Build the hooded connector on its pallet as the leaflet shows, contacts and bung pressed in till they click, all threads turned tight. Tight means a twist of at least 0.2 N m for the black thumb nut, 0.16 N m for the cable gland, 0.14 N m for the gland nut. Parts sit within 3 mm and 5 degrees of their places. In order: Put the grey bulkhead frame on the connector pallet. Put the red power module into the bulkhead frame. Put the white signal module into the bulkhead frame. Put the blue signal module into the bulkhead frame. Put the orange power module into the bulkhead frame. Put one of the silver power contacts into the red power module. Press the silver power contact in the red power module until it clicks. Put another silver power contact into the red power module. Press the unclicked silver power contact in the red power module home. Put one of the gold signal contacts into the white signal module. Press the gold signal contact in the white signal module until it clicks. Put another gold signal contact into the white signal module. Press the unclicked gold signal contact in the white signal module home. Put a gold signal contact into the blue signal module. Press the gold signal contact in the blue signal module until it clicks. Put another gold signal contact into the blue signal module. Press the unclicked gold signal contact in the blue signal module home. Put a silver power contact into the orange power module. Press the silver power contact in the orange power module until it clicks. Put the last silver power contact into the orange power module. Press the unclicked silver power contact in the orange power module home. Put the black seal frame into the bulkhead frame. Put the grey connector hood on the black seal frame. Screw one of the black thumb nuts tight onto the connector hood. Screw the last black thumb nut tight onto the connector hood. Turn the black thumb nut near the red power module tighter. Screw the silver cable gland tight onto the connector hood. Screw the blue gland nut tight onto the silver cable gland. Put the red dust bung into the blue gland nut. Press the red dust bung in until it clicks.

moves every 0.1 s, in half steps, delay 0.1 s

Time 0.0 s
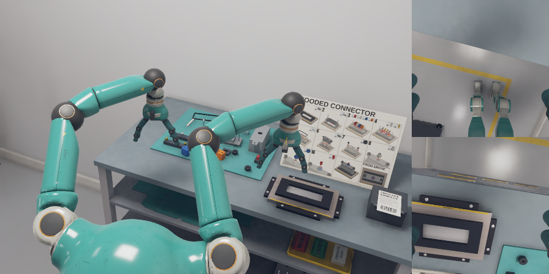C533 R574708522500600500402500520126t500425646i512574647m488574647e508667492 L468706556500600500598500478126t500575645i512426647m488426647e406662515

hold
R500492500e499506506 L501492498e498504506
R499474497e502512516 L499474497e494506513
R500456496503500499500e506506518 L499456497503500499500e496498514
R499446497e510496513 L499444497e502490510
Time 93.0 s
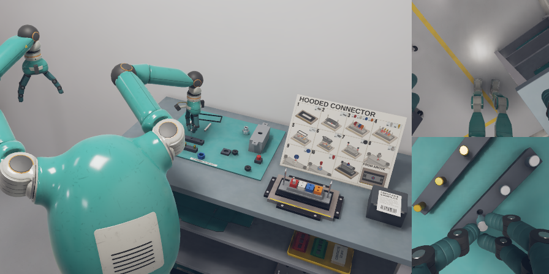C533 R499741631500600500463500593000t500491646i512513647m488504644e434666598 L352691607500600500590500544126t500575645i512426647m488426647e329659541

R506426496e503458482
R520420483500498500500e513456486
R539420469e524450489 Le500498500
R560444452e537452496
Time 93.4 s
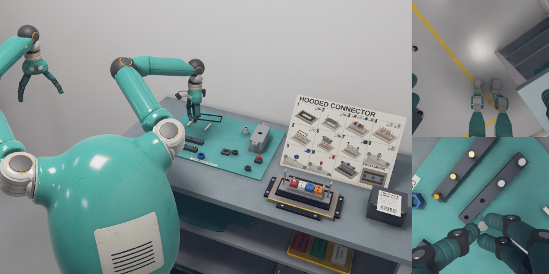C533 R500726629500600500462500593000t500491646i512513647m488504644e436657594 L352691607500600500590500544126t500575645i512426647m488426647e329659540

R574474438500498500500
R580492436502498501500
R582498435
R582500435502498501500e569468512
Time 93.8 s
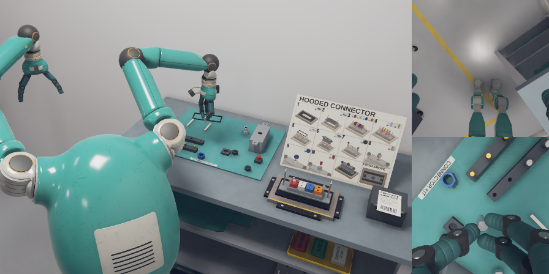C533 R515718617500600502461498592000t500491646i512513647m488504644e445648595 L352691607500600500590500544126t500575645i512426647m488426647e329659541

R583500433e575466508
R581502433e577472507
R581502433500498500500
R583502433502498501500t500506497m500499500
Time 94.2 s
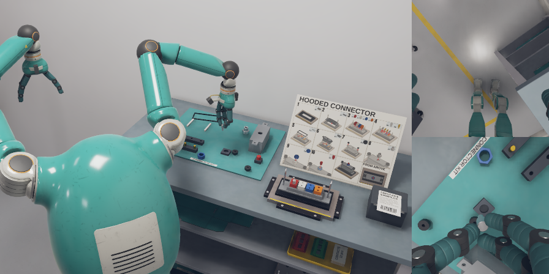C533 R533718603499600503461497592000t500491646i512513647m488504644e462641597 L352691607500600500590500544126t500575645i512426647m488426647e329659541

R582500435503498499500t500505498m500500501
R580500434
R580500434502498501500e593486486
R582502435e595500491
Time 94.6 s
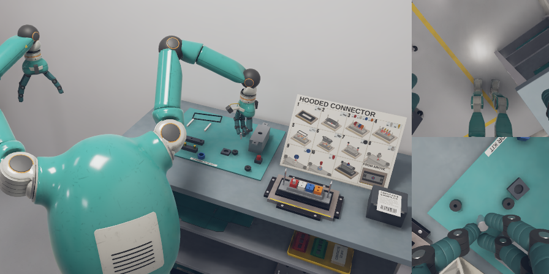C533 R550718588499600505459495591000t500491646i512513647m488504645e481638596 L352691607500600500590500544126t500575645i512426647m488426647e329659541

R583502433e592518498
R583500433501500498500e593522492
R580500434503498499500e593532492
R580500434e594534484
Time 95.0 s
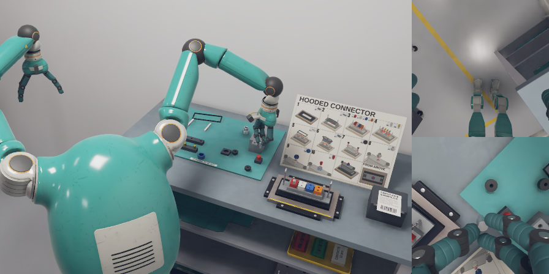C533 R568718574498600506459494591000t500491646i512513647m488504645e502640594 L352691607500600500590500544126t500575645i512426647m488426647e329659541

R583502433502498501500e594540479
R580506434t500506497i500491496m500499499e593546475
R579510434503498499500t500505498i500492497m500500499e589544466
R568526444t500506497i500491496m500499499e576544465
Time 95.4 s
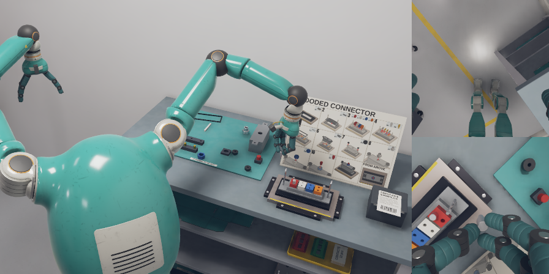C533 R588719558497600507457492590000t500491645i512513647m488503645e527651587 L352691607500600501590500544126t500575645i512426647m488426647e329659540

R554544456t500508497i500489496m500498499e562548472
R533552475t500509496i500488495m500497499e540536482
R515552489t500507497i500489496m500499500e522520490
R505542498t500504498i500491497m500501501
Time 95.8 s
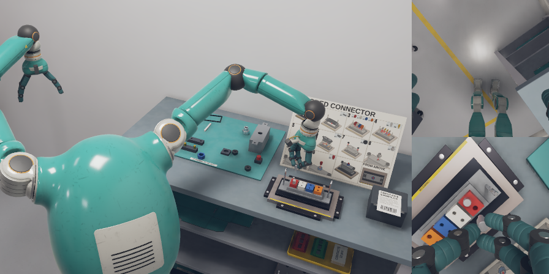C533 R598728550497600508456491590000t500491645i512513647m488502644e537658582 L352691607500600500590500544126t500575645i512426647m488426647e329659541

R501528498
R498516499m500501500
Ri500492497
R499500502
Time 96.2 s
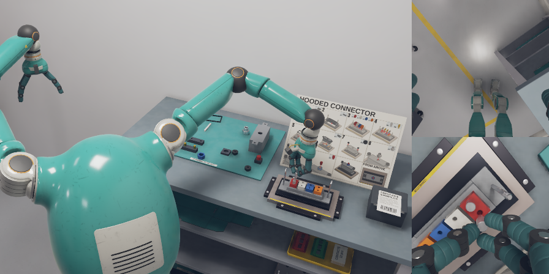C533 R598733549497600508457492590000t500491646i512512647m488503645e538659582 L352691607500600500590500544126t500575645i512426647m488426647e329659541

hold
hold
R500504500
R500508500
R500510500502500501500
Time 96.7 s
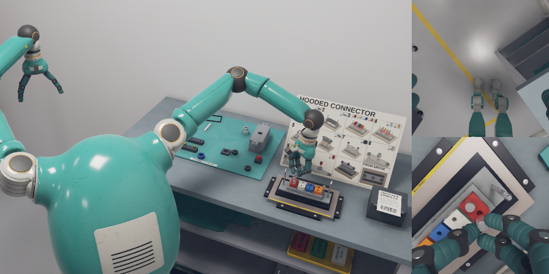C533 R598733549498600508456492590000t500491645i512512647m488504645e538659582 L352691607500600500590500544126t500575645i512426647m488426647e329659541

R500508500
R500508500
R500508500
R500508500
